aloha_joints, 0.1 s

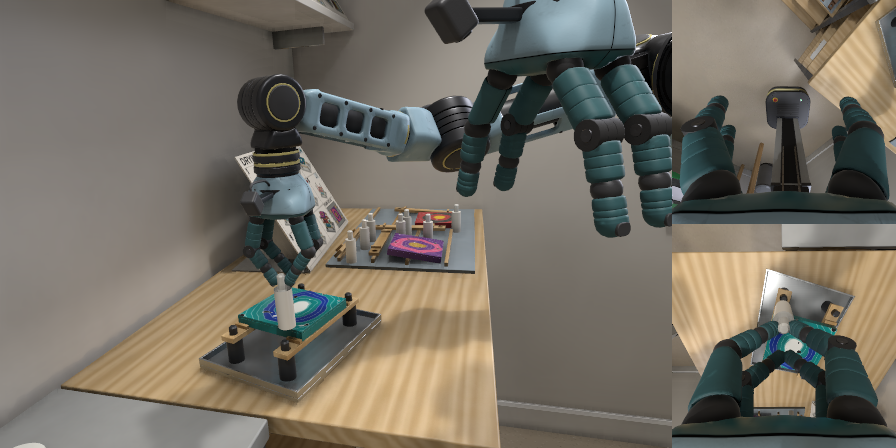R joints 69 26 -43 53 51 -106 50, 614 -291 152, 0 0 -100, 81 -59 0, 6, tips 18 -11 130, 19 11 130, -19 6 129, -19 -5 129. L joints 107 17 -87 77 -76 101 -28, 498 40 302, 0 0 -100, 0 -100 0, 112, tips 19 66 131, 19 -66 131, -19 -66 131, -19 66 131. Torso joints 711. Base. Camera 739 286 372, -32 -91 -26, -94 34 -6
[1.870, 0.296, -1.526, 1.339, -1.320, 1.762, -0.497, 1.00, 0.019, 0.066, 0.131, 0.019, -0.066, 0.131, -0.019, -0.066, 0.131, -0.019, 0.066, 0.131, 1.207, 0.452, -0.743, 0.928, 0.888, -1.845, 0.865, 0.05, 0.018, -0.011, 0.130, 0.019, 0.011, 0.130, -0.019, 0.006, 0.129, -0.019, -0.005, 0.129, 0.711, 0.000, 0.000, 0.000]

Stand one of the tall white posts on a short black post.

[1.870, 0.296, -1.526, 1.339, -1.320, 1.762, -0.497, 1.00, 0.019, 0.066, 0.131, 0.019, -0.066, 0.131, -0.019, -0.066, 0.131, -0.019, 0.066, 0.131, 1.219, 0.429, -0.750, 0.888, 0.880, -1.829, 0.856, 0.00, 0.018, 0.000, 0.126, 0.019, -0.008, 0.122, -0.019, -0.007, 0.122, -0.019, 0.008, 0.122, 0.711, 0.000, 0.000, 0.000]
